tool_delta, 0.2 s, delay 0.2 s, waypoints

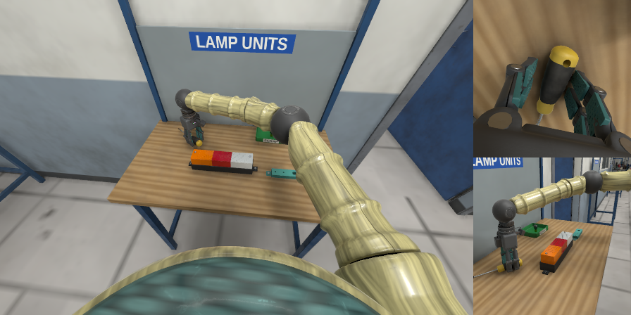R -222 629 719, 0 100 1, -69 1 -73, 55. Camera 652, 0 73 68, 100 0 0

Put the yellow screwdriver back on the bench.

R500499420500499500521
